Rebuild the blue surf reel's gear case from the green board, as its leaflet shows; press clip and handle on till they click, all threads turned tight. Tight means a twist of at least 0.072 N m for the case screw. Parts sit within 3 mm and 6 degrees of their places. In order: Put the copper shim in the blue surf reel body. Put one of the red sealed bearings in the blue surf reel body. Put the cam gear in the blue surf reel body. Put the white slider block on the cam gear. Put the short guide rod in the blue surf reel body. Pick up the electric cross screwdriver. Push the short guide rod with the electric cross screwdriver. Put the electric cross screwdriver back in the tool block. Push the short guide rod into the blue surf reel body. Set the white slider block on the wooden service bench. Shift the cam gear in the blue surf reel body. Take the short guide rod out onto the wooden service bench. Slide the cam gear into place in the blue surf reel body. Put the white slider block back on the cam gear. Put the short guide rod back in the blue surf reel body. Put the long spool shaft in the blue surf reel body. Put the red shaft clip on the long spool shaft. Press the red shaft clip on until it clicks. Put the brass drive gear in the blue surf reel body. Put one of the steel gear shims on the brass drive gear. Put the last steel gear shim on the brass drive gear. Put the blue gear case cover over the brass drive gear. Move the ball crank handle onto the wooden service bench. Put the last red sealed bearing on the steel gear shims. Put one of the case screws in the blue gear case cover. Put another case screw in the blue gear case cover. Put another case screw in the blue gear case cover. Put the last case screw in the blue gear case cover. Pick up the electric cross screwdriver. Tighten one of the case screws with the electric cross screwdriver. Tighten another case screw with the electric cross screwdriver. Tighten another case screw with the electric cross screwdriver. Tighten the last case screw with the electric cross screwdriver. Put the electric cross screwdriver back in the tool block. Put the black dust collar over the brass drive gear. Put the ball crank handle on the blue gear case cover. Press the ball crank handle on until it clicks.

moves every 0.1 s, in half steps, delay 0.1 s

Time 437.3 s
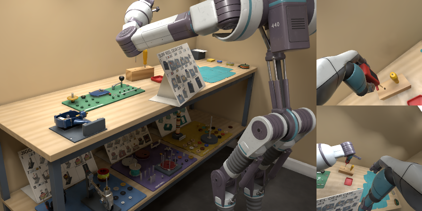C521 R540503693500600500456500590119t521486652i530630654m506630655e645496718 L466577735501600500568499427036t521471653i529416654m505414654e469560607

hold
hold
L502496498
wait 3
L494524503498500498500
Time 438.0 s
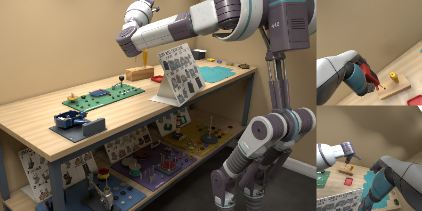C521 R540503693500600500456500590119t521486652i530630654m506630655e645496718 L466577735501600500568500427036t521471653i529416654m505414654e469560607

L489550504
L490552502500500498500
L496534501
L500520500
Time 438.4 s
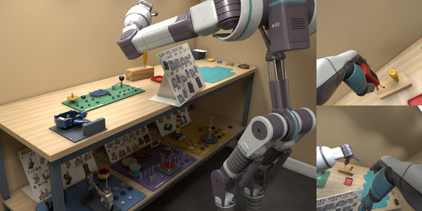C521 R540504693500600500456500590119t521486652i530630654m506630655e645496718 L465585736502600499568498427036t521471653i529416654m505414654e470564606

L504516499
L502506500
L500500500
hold
